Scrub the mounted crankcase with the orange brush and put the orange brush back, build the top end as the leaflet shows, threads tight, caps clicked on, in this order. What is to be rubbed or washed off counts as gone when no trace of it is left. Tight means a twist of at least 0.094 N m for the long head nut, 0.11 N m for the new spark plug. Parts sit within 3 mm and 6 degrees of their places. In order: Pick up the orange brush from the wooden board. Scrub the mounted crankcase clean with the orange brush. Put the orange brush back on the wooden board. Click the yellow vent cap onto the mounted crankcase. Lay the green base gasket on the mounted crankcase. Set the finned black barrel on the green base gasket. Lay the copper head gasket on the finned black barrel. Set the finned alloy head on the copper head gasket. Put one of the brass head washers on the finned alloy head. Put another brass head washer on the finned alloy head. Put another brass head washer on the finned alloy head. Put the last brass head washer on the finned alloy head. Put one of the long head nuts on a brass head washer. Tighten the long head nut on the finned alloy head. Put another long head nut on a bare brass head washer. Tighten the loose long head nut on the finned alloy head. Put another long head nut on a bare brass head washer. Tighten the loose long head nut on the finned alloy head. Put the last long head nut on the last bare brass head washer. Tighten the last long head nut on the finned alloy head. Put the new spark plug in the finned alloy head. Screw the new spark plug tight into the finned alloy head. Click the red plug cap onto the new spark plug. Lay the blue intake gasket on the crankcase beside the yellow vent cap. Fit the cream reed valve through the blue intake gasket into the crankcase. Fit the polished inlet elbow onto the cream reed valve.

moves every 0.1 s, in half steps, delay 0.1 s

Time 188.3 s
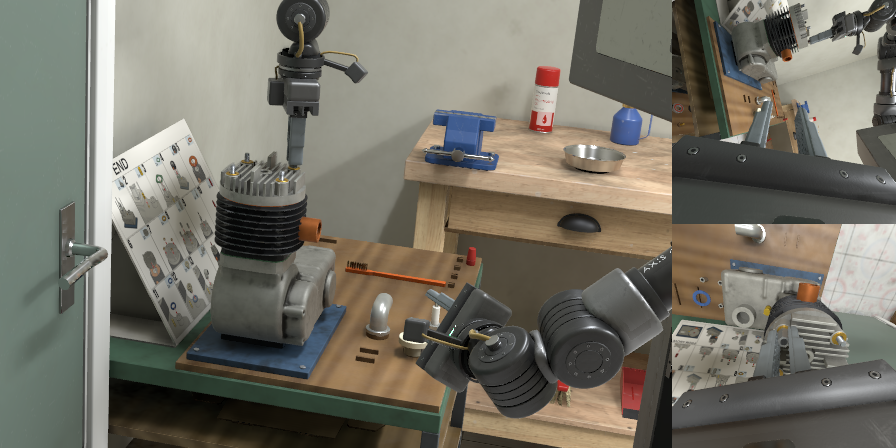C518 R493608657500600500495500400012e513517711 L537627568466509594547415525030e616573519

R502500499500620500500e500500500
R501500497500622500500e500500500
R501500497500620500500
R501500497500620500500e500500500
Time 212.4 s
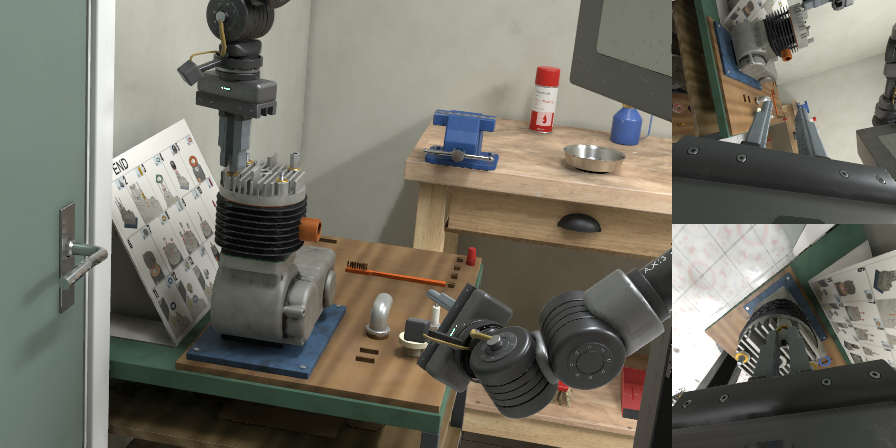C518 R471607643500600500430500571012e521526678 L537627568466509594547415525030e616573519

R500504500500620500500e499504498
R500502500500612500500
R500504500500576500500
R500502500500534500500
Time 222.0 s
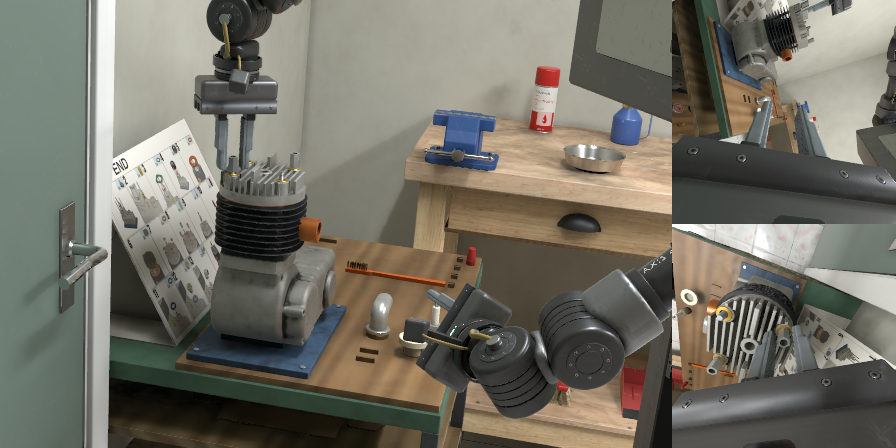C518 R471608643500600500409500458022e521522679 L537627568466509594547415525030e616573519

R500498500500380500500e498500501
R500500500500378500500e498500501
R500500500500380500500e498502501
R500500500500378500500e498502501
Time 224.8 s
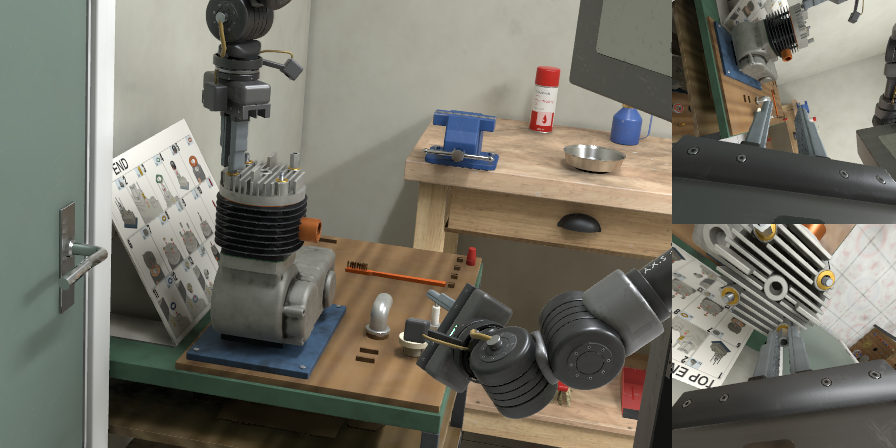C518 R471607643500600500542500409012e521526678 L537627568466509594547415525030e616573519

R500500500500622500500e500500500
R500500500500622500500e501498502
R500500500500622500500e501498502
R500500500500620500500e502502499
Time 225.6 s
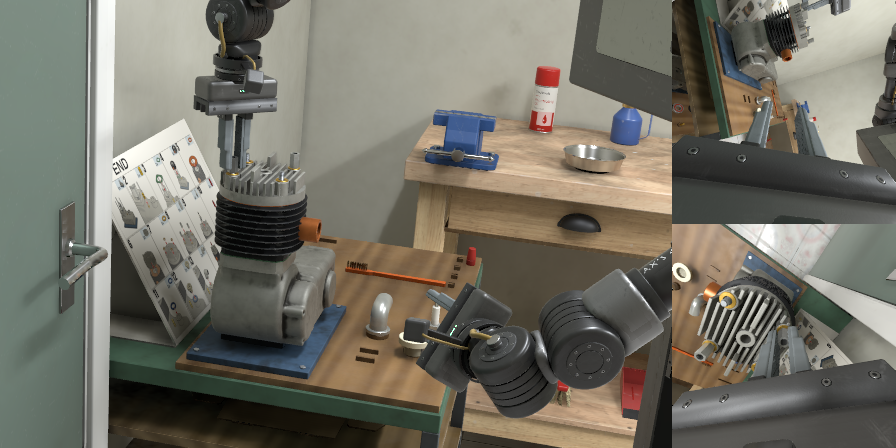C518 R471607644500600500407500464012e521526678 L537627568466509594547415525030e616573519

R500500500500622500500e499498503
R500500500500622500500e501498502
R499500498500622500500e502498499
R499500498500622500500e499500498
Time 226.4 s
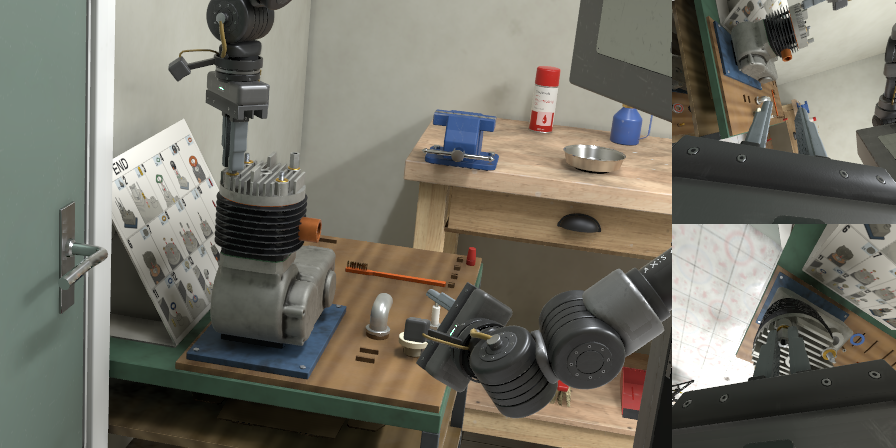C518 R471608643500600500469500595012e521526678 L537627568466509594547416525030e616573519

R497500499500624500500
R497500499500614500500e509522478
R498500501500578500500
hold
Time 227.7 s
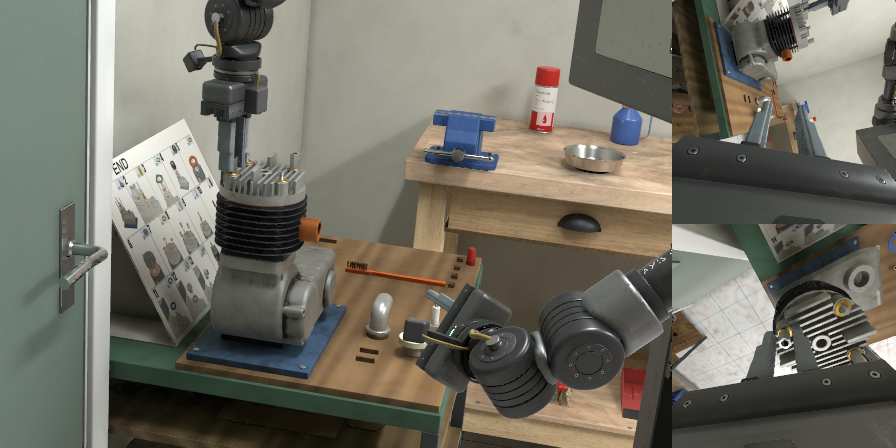C518 R470608643500600500540500592022e523529675 L537627568466509594547415525030e616573519

R501500502500386500500
R501502502500382500500
R499500503500380500500
R501500502500380500500
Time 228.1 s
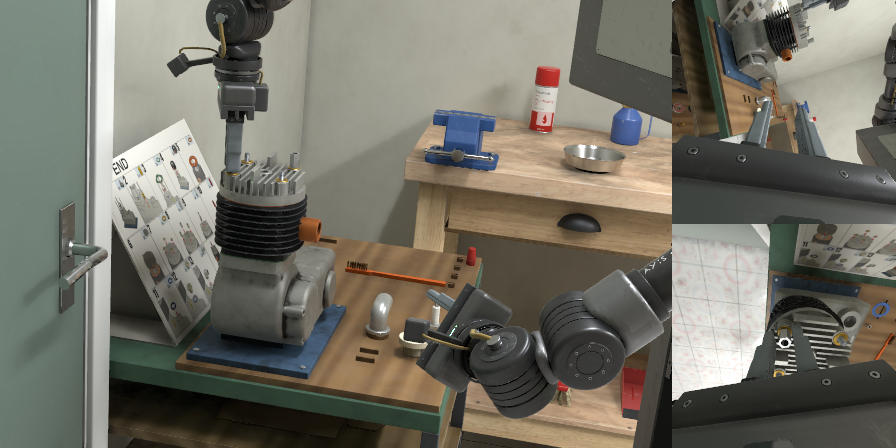C518 R471608643500600500467500595022e521524679 L537627568466509594547415525030e616573519

R500498500500382500500e496480508
R502500499499382498500e498492501
R500498500500380500500e498498501
R501500502500380500500e500504500
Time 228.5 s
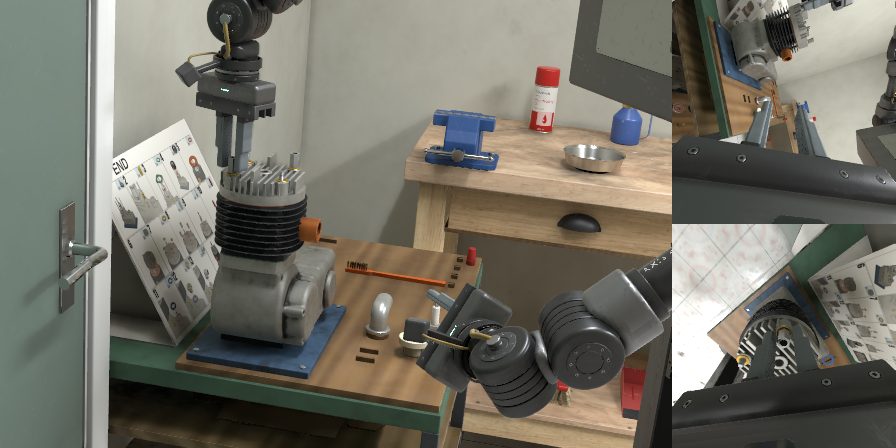C518 R471608643500600500409500542022e521522680 L537627568466509594547415525030e616573519

R500500500500380500500
R500500500500380500500e503502497
R500498500500380500500
R500500500500380500500e499504498
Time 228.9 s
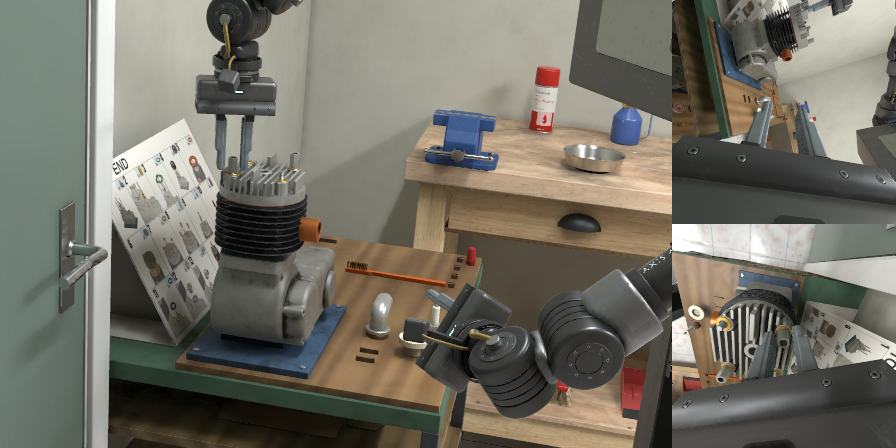C518 R471608643500600500407500463022e521522679 L537627568466509594547415525030e616573519

R501500502500380500500e498504501
R500500500500380500500e499506498
R501500502500380500500e499500503
R500498500500380500500e500498500
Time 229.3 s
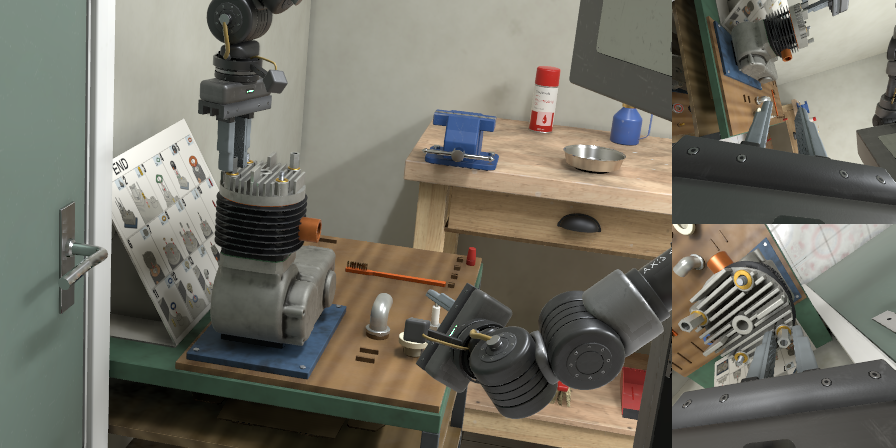C518 R471608643500600500453500412022e521522679 L537627568466509594547415525030e616573519

R500500500500378500500e500498500
R500498500500380500500e500498500
R500500500500380500500e498500501
R500500500500382500500e497498503
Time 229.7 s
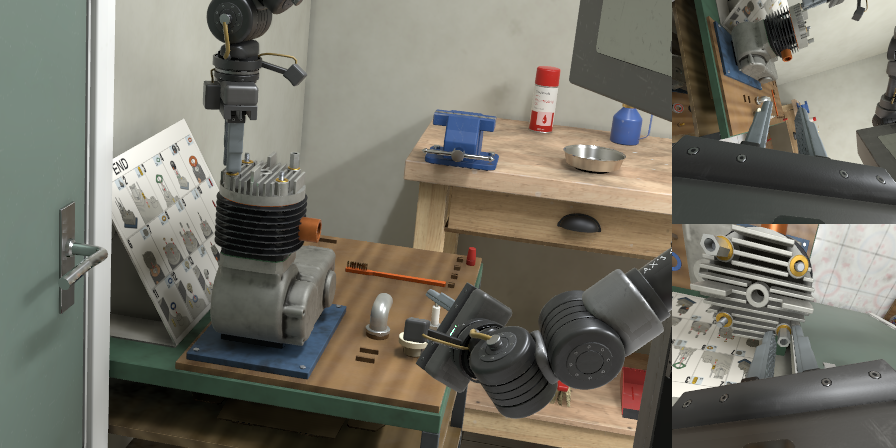C518 R471608643500600500531500405022e521522679 L537627568466509594547415525030e616573519

R500500500500380500500e497498503
R501500502500380500500e499502503
R501498502500378500500e499502503
R500500500500386500500e498502501
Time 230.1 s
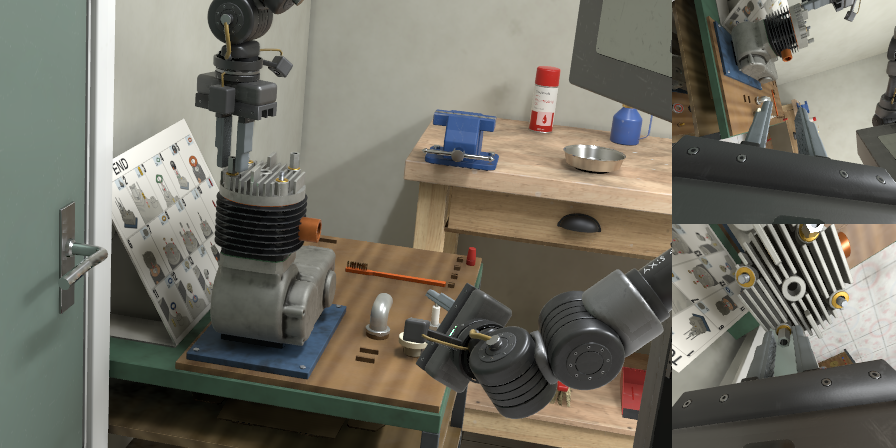C518 R471608643500600500590500456022e521522680 L537627568466509594547415525030e616573519

R500500500500424500500
R500500500500466500500
hold
R500500500500500500478
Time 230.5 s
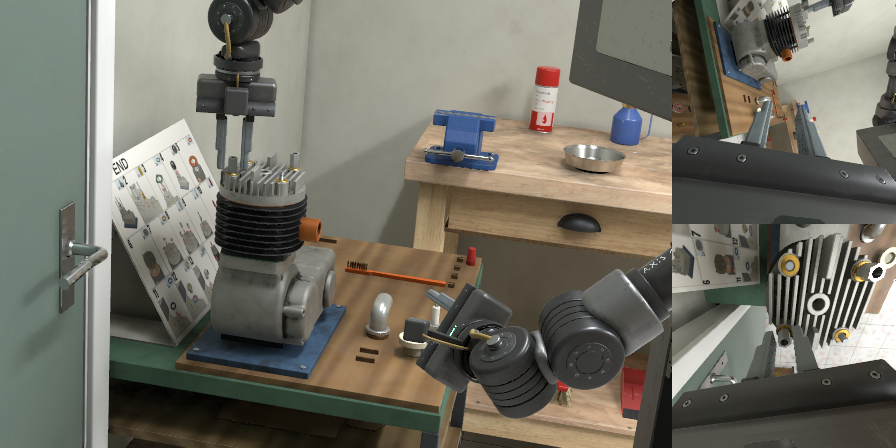C518 R471608643499600500600501508022e521521680 L537627568466509594547415525030e616573519

hold
hold
hold
R498500501500508500500
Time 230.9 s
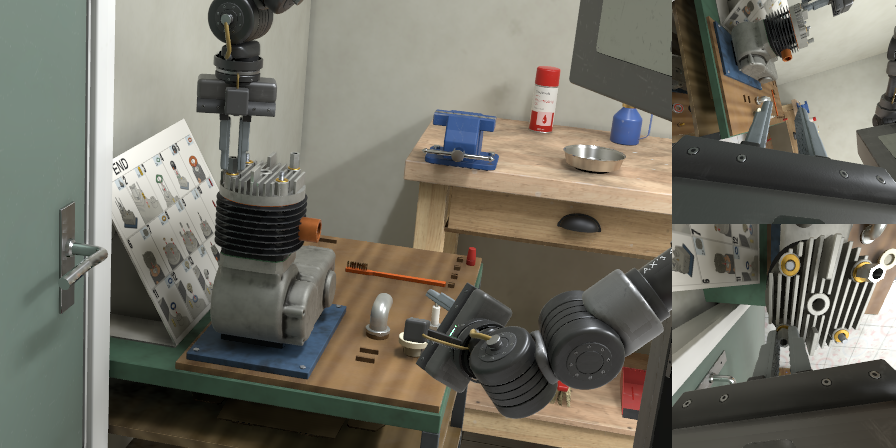C518 R471608643500600500600500509012e521522680 L537627568466509594547415525030e616573519

R498500501500544500500
R498500501500586500500
R498500501500614500500
R500500500500622500500
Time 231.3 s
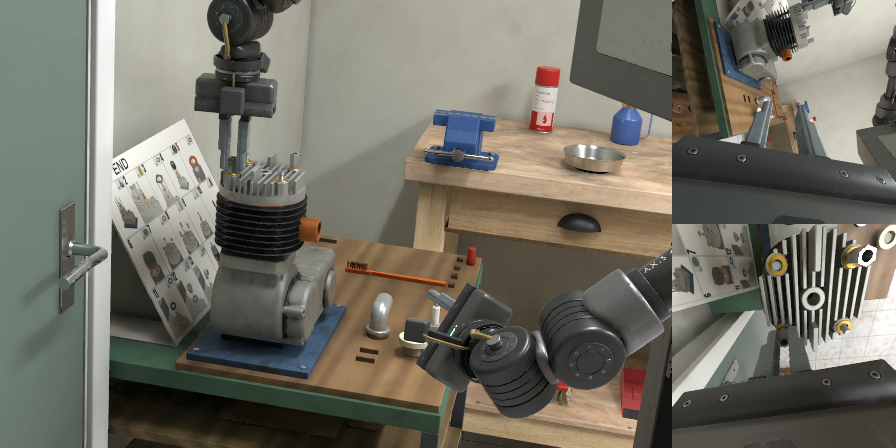C518 R471608643500600500596500473012e521525678 L537627568466509594547415525030e616573519

R500500500500622500500e500506496
R500500500500622500500e499494503
R500500500500620500500e499494503
R500500500500620500500e499502498
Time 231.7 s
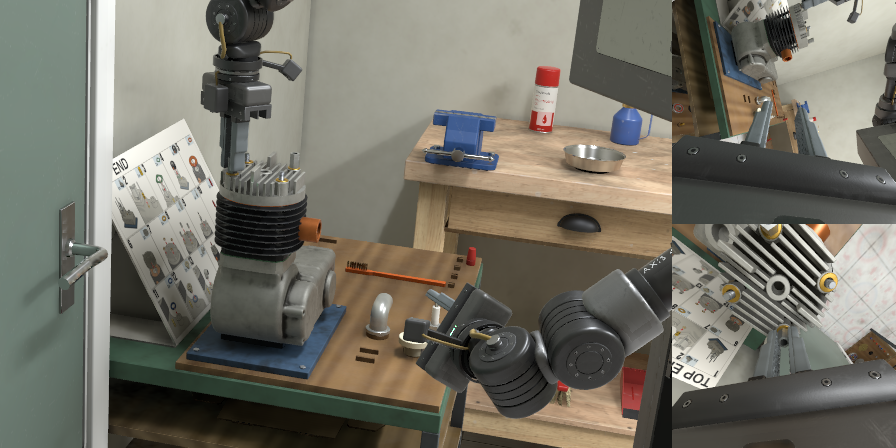C518 R471608643500600500555500416012e521526678 L537627568466509594547415525030e616573519

R500500500500622500500e499504498
R500500500500620500500e497502499
R500500500500620500500e497502499
R500500500500620500500e498500501
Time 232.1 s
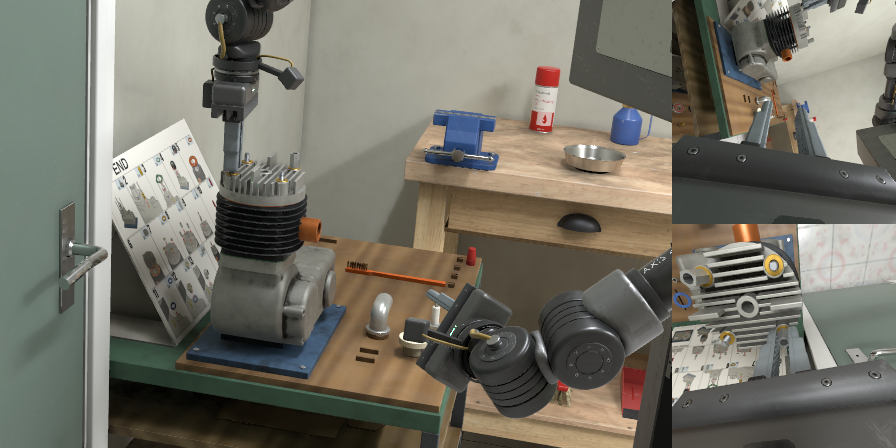C518 R471608643500600500469500405012e521526678 L537627568466509594547415525030e616573519

R500500500500620500500e500502500
R500500500500622500500e502504499
R500500500500622500500e502502499
R500500500500620500500e501498502
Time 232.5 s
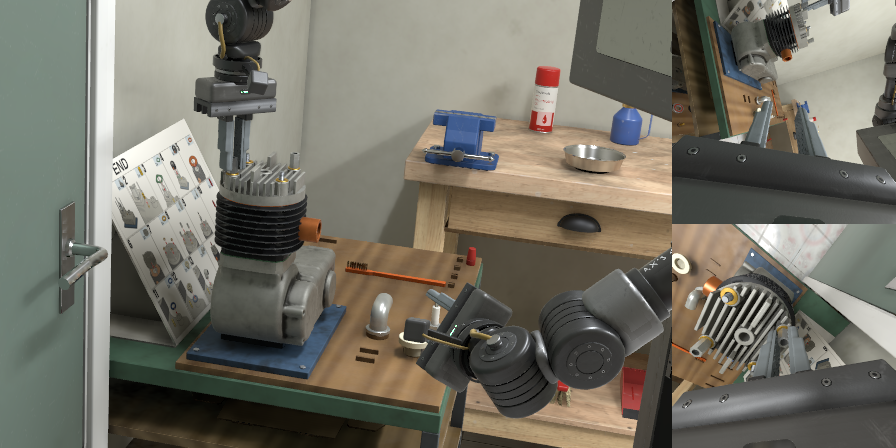C518 R471608644500600500410500457012e521527678 L537627568466509594547415525030e616573519

R500500500500618500500e501498502
R500500500500620500500e501500502
R499500498500620500500e501498502
R499500498500620500500e500500500
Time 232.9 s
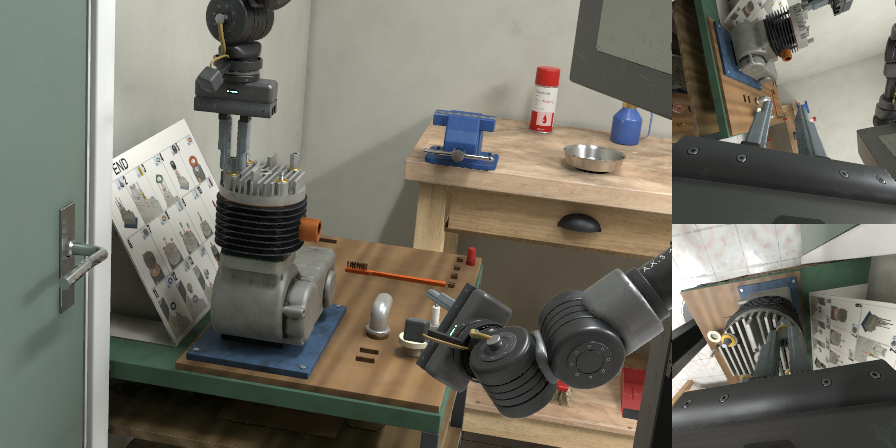C518 R471608644500600500406500535012e521526678 L537627568466509594547415525030e615573519

R499500498500620500500e497500499
R497500499500620500500e502498499
R497500499500622500500e501500497
R497500499500622500500
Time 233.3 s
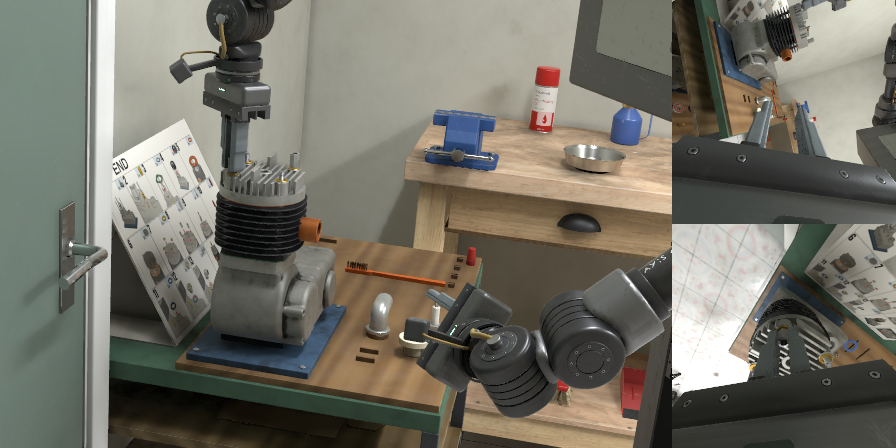C518 R471608643500600500460500592012e521526678 L537627568466509594547416525030e616573519

R497500499500620500500e505516485
R497500499500612500500
R498500501500576500500
hold
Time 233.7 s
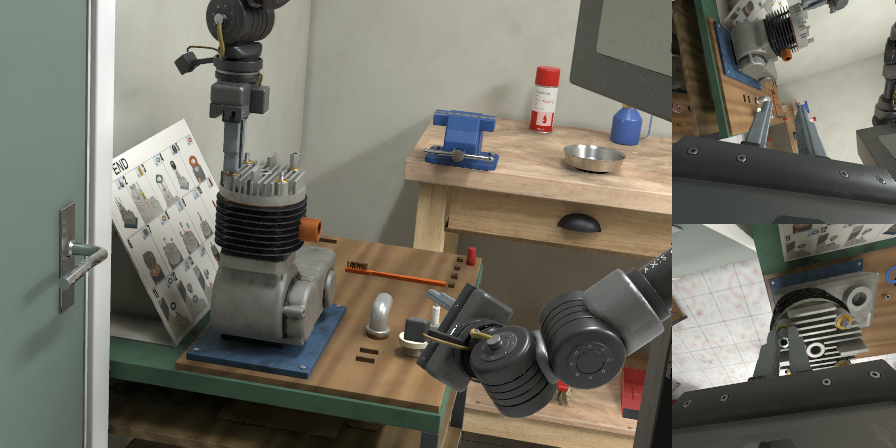C518 R471608643500600500535500594012e523530675 L537627568466509594547416525030e616573519

hold
hold
R498500501500500500510
hold
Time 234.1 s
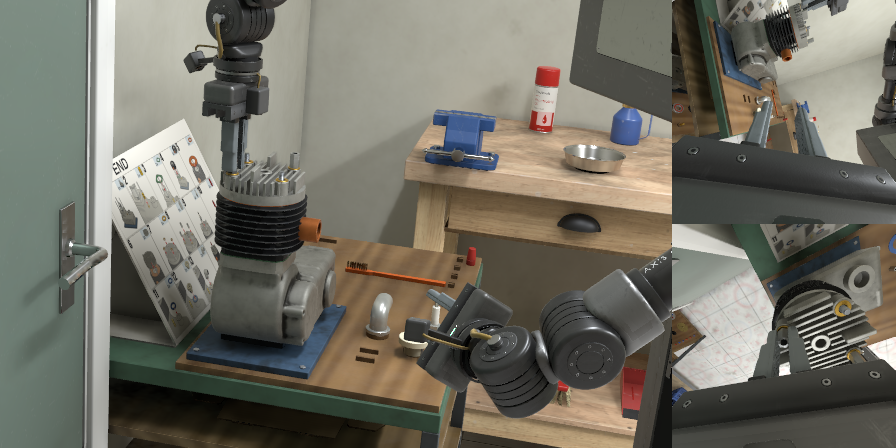C518 R471608643500600500542500591012e523530674 L537627568466509594547415525030e616573519

hold
hold
R500500500500492500500
R500498500500456500500
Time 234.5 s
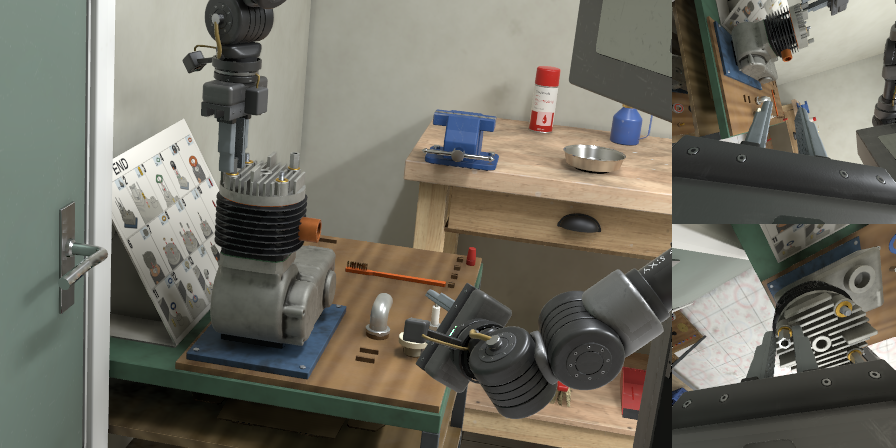C518 R470608643500600500541500591022e523530674 L537627568466509594547415525030e616573519

R500498500500418500500
R501498502500392500500
R503500501500386500500
R501500502500386500500
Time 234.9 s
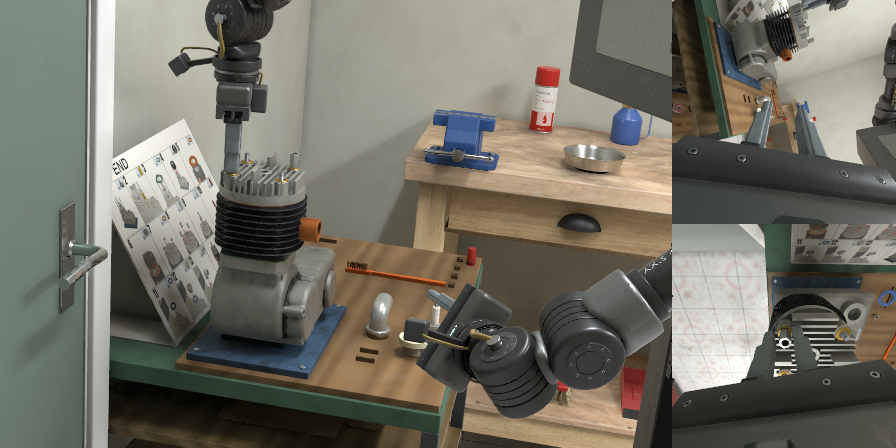C518 R470608643500600500479500598022e521526678 L537627568466509594547415525030e616573519

R502500499500388500500
R500500500500388500500
R500498500500388500500e498486505
R501498502500386500500e499498503
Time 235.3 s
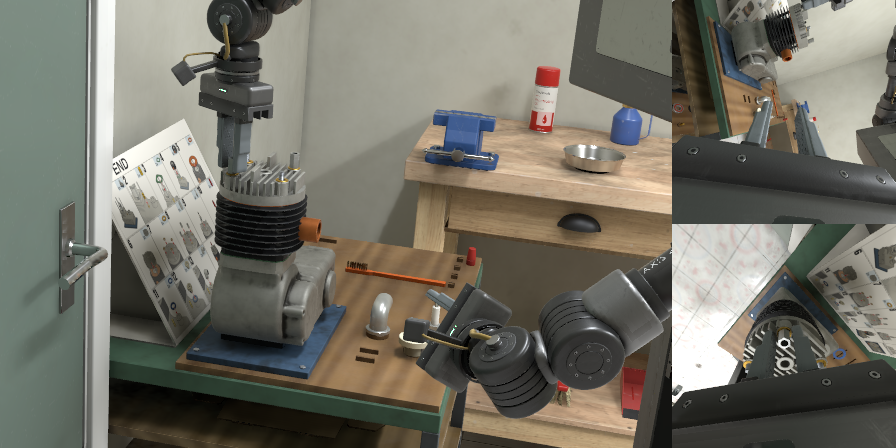C518 R471608643500600500418500557022e521522680 L537627568466509594547415525030e616573519

R501498502499386498500
R501500502500386500500e502504499
R500500500500386500500
R500500500500388500500e499502498
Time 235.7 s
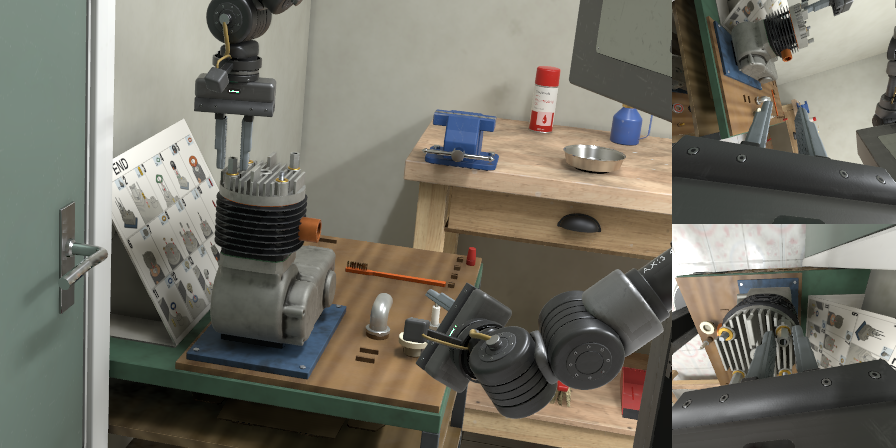C518 R471608643500600500400500493022e521522680 L537627568466509594547415525030e616573519

R500500500500386500500e501500497
R500500500500386500500e499504498
R500500500500386500500e499502498
R500498500500386500500e499502498
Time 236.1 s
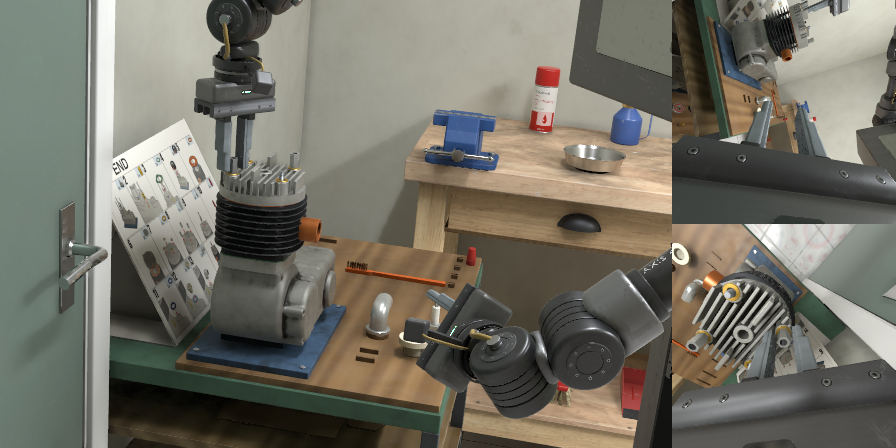C518 R471608643500600500432500427022e521522679 L537627568466509594547415525030e616573519

R500498500500386500500e500496500
R500500500500386500500e498498501
R500500500500386500500e498498501
R500500500500386500500e498500501
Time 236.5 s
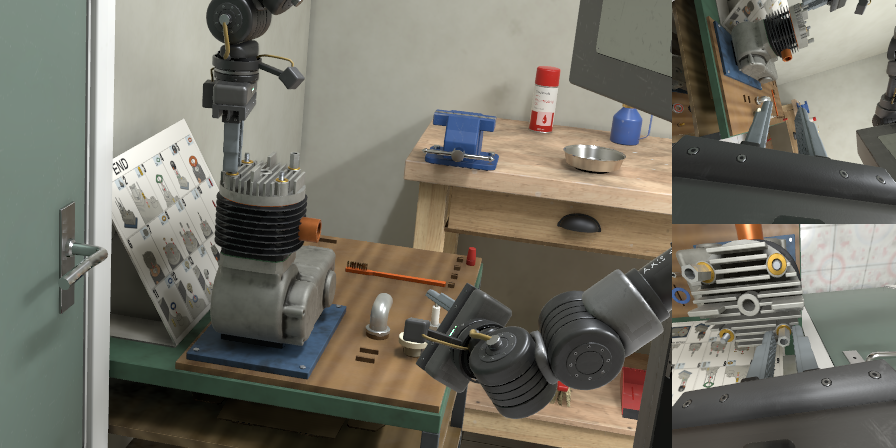C518 R471608643500600500511500401022e521522679 L537627568466509594547415525030e616573519

R501500502500392500500e499500503
R501498502500428500500
hold
R500498500
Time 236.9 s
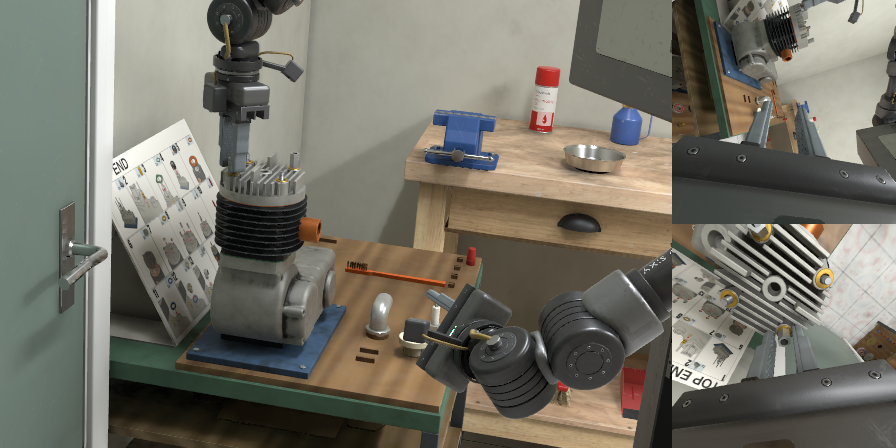C518 R471608643500600501558500419022e521521680 L537627568466509594547415525030e616573519

R500500500500500500478
hold
hold
hold
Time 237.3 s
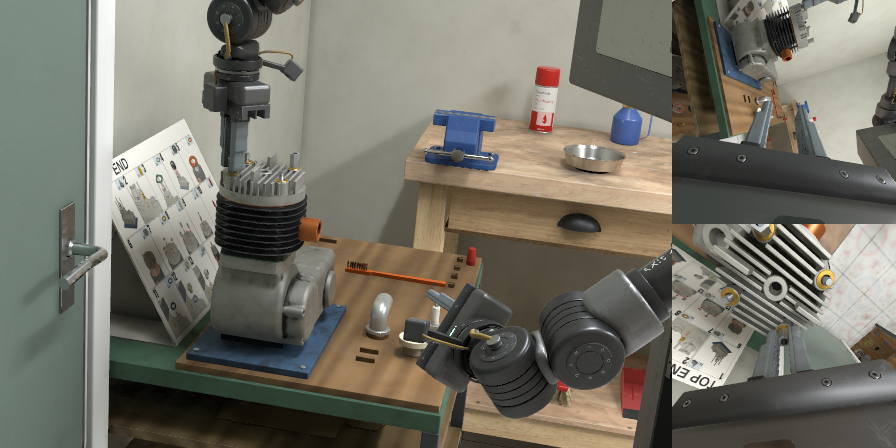C518 R471608643500600501558500419012e521521679 L537627568466509594547415525030e616573519

R500500500500508500500
R500500500500546500500
R500500500500590500500
R500500500500616500500
